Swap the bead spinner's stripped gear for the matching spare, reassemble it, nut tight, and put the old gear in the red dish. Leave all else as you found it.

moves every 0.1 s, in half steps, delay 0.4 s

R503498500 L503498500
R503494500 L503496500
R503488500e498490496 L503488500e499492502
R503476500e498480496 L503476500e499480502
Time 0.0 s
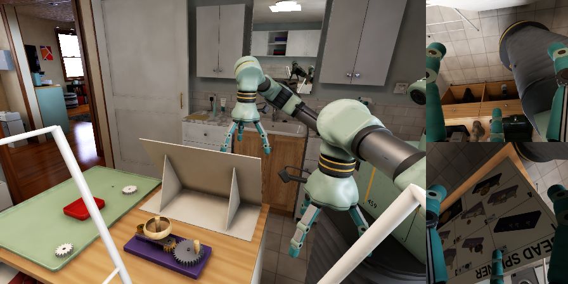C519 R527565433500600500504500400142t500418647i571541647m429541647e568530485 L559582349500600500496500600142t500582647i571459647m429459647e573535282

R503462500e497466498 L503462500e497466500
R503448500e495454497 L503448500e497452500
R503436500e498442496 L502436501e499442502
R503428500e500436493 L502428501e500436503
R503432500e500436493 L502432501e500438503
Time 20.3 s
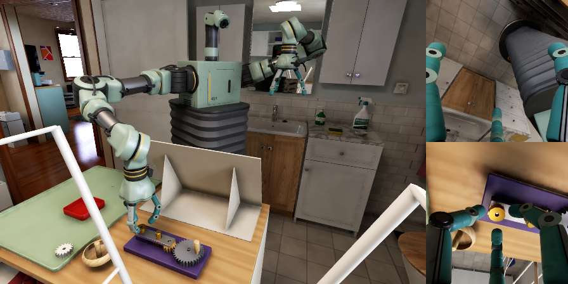C519 R450611389499600500581500441035t500475647i522513647m478513647e404524435 L576527502500600500422500437142t500582647i571459647m429459647e622480554

Rt500501500i498499499m502499499
Rt500508496i488493494m512493494
R500498503t500516491i479488486m522488486
Rt500521488i473484481m527484481
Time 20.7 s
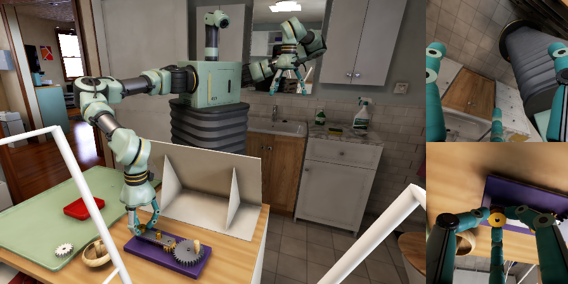C519 R450613389500600499580500440024t500481647i518510647m482510648e404524435 L576527502500600500422500437142t500582647i571459647m429459647e622480554

R500496503500492500500i474485483
R500494503500450500500e506494495
R500494503500402500500t500519490m526485483
R500494503500362500500
R500494503500342500500
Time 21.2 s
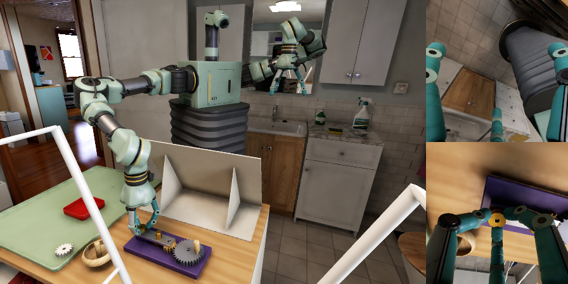C519 R450613389500600499580500440020t500483646i516509646m484510646e404524435 L576527502500600500422500437142t500582647i571459647m429459647e622480554

R500494503500334500500
R500494503500330500500e506494495
R500494503500328500500
R502494504500328500500
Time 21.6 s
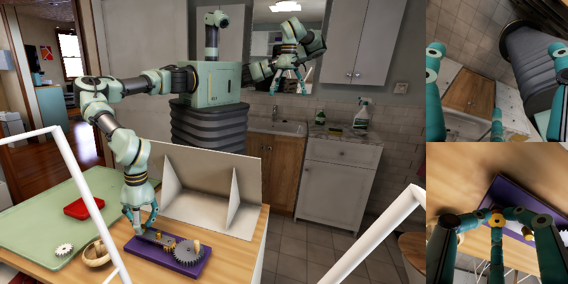C519 R450613389500600500600500495020t500483646i516509646m483509646e404523434 L576527502500600500422500437142t500582647i571459647m429459647e622480554

R502494504500328500500
R502494504500328500500i475487484m527486482
R502494504500330500500e506492495
R502494504500330500500
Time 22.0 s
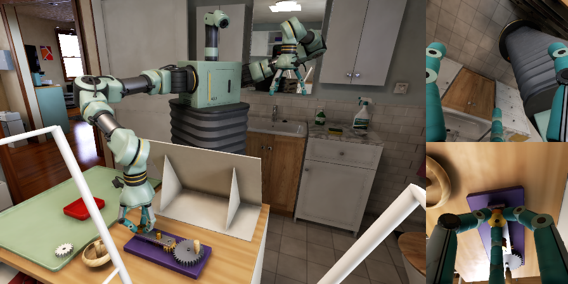C519 R450613389500600500575500567020t500483646i516509646m483509646e405523434 L576527502500600500422500437142t500582647i571459647m429459647e622480554

R502494504500330500500
R501494506500328500500
R501494506500328500500
R501494506498328499500e506494495
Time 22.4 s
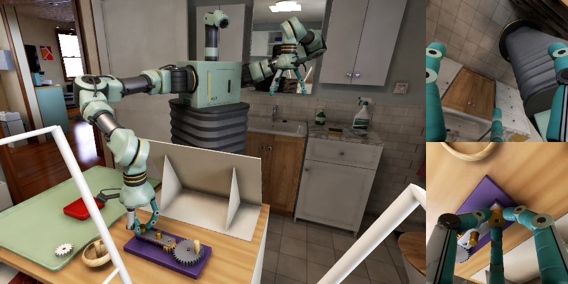C519 R450613388500600500494500600020t500482646i516509646m484509646e405522434 L576527502500600500422500437142t500582647i571459647m429459647e622480554

R501494506500328500500
R501494506500330500500
R501494506500330500500
R499494504500330500500
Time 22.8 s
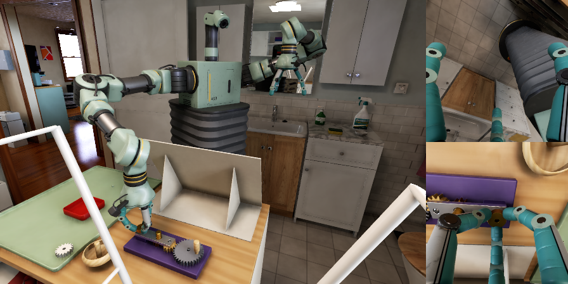C519 R450613388500600501418500558020t500483646i516509646m484509646e406522433 L576527502500600500422500437142t500582647i571459647m429459647e622480554

R499494504500328500500e507492493
R499494504500328500500
R499494504500328500500
R499494504500338500500
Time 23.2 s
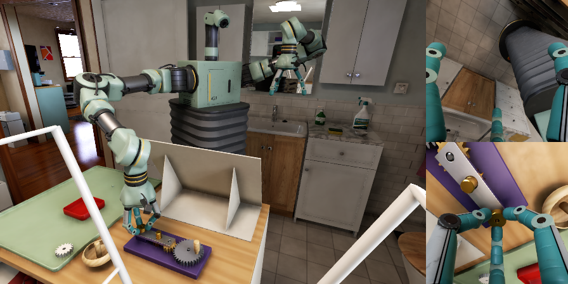C519 R450613388500600501404500472020t500483646i516509646m484509646e406521433 L576527502500600500422500437142t500582647i571459647m429459647e622480554

R499494504500380500500
R499494504498428499500i474488484
hold
hold
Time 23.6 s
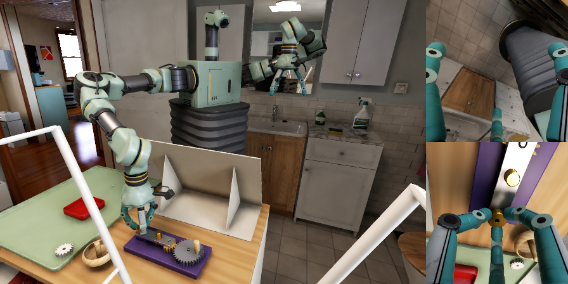C519 R450613389499600500462500407020t500483646i516509646m484509646e406520433 L577527502500600500422500437142t500582647i571459647m429459647e622480554

R499494502500496500500
hold
hold
hold
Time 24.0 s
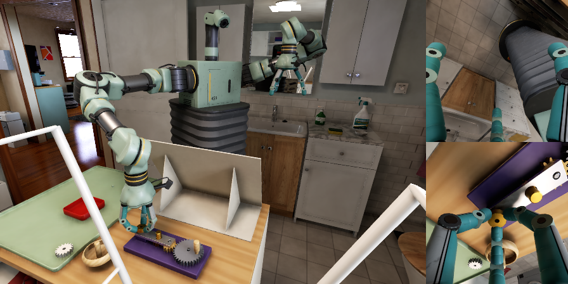C519 R450613389500600500503500400020t500483646i516510646m484509646e406520433 L576527502500600500422500437142t500582647i571459647m429459647e622480554

Rt500515493i480490489m521489488
Rt500505498i493496497m508496497
Rt500499500i501500500m499500500
Rt500498500i502501500m498501500
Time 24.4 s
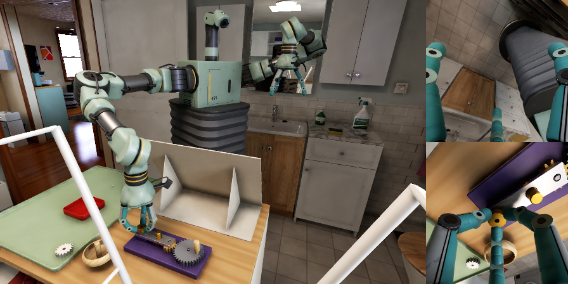C519 R450613389500600500504500400022t500482646i516510647m483509647e406520433 L576527502500600500422500437142t500582647i571459647m429459647e622480554

R499496504t500497499i502502499m498502499
Rt500497499i503502499m497502499
Rt500495500i504502500m496503500
hold
R500496503500508500500t500495501i504502501m496503501
R500494503500550500500i504502500
R500494503500598500500t500497500
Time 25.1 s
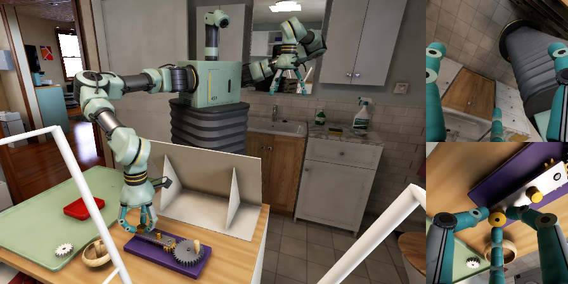C519 R450613389500600500504500400031t500477646i520512646m479512646e406520433 L576527502500600500422500437142t500582647i571459647m429459647e622480554

R500492503500640500500
R500492503500660500500t500499500
R500492503500668500500
R499494504500670500500
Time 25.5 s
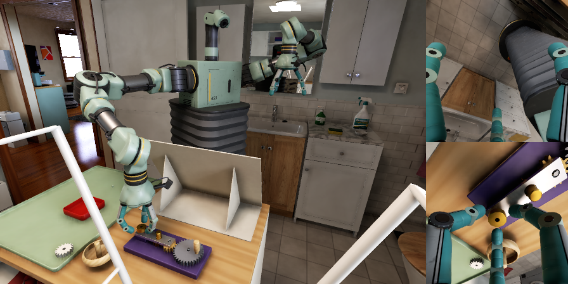C519 R450612389500600500485500401040t500472647i525514646m476514647e406520433 L576527502500600500422500437142t500582647i571459647m429459647e622480554

R500494503500670500500
R499496504500670500500
R500496503500670500500
R499498504500670500500
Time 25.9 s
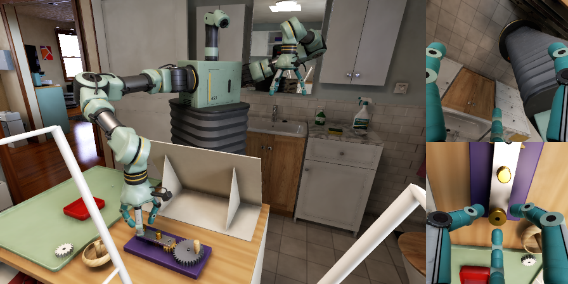C519 R450612389500600500416500446041t500471647i525515646m476514647e405521434 L576527502500600500422500437142t500582647i571459647m429459647e622480554

R500496503500670500500
R500496503500672500500e506502495
R500496503500672500500
R500496503500672500500
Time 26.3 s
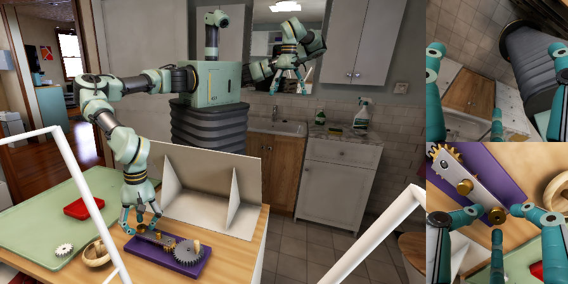C519 R450612389500600501405500532041t500471647i525515646m476514647e405522434 L576527502500600500422500437142t500582647i571459647m429459647e622480554

R500496503500670500500
R500498503500670500500
R500498503500670500500
R500498503500672500500
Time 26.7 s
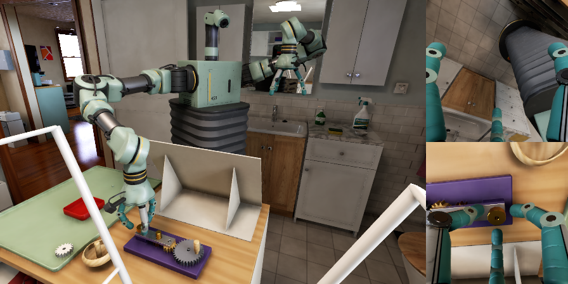C519 R450612389501600500467500594041t500471647i525515646m476514647e405523434 L576527502500600500422500437142t500582647i571459647m429459647e622480554

R499496504500672500500e502500497
R499496504500672500500t500503500i497498500m502499499
R500498503500670500500t500503499i496498499m505497498
R500500503500670500500t500502500i498499500m502499500
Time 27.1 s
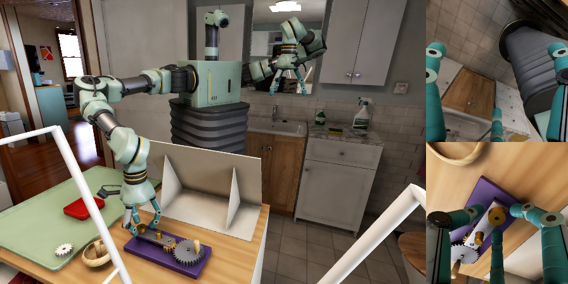C519 R450612389500600500553500585041t500471647i525515646m476514647e404524435 L576527502500600500422500437142t500582647i571459647m429459647e622480554

R500502503500670500500t500503499i496498499m504497499
R500504503500662500500t500507498i492495497m509495497
R500502503500622500500t500504501i497498501m503498501
Rt500502501i499499501m499501501
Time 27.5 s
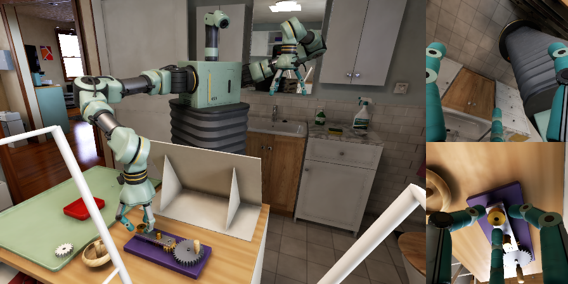C519 R450612389500600500599500512035t500474646i522513646m479513646e404524435 L576527502500600500422500437142t500582647i571459647m429459647e622480554

R499498504500532500500t500502501i499500502m496502501
Rt500504500i497498500
R500496503t500504500i496498500
Rt500501500i499499500m501499500
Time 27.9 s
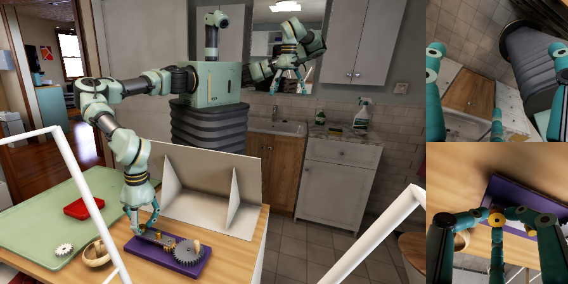C519 R450613389500600500583500444027t500478646i519511646m482511646e404525435 L576527502500600500422500437142t500582647i571459647m429459647e622480554

Rt500504498i494497497m506496498
Rt500507497i490494495m510494496
Rt500509496i488493494m511494495
R500496503500492500500i489494494m508495496
